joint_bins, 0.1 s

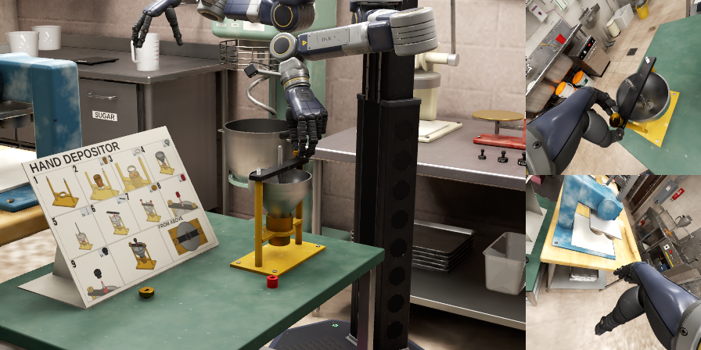R joints 61 96 -62 108 77 -89 45, 483 -238 1197, 0 0 -100, 100 0 0, 96, tips 15 -12 123, 21 106 124, 4 106 125, -13 107 122, -28 104 102. L joints 67 91 -102 118 60 -105 135, 376 361 1009, 1 -1 -100, -9 -100 1, 32, tips 15 -23 124, 24 -70 126, 6 -70 125, -10 -40 64, -22 -40 56. Torso joints 643. Base. Camera 1233 1873 1419, -44 -86 -26, -89 45 0

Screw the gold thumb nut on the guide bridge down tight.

128 128 128 128 128 128 128 255 128 128 128 128 128 128 128 128 128 128 128 128 128 128 128 117 138 120 111 158 129 158 79 128 126 128 128 130 128 128 129 128 128 128 128 129 129 129 128 128 128 128
